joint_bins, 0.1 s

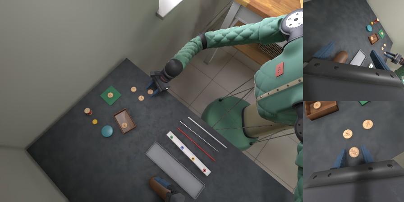R joints 42 21 -45 116 -148 89 27, 761 41 17, 55 35 -76, 53 -85 0, 45. L joints 5 72 14 118 -96 67 26, 696 541 194, 67 -33 -66, -12 -93 35, 110. Torso joints 590. Camera 714 427 978, 3 -32 -95, -100 -9 -1

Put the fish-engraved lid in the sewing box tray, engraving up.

128 128 128 128 128 128 128 65 128 128 128 128 128 128 128 255 128
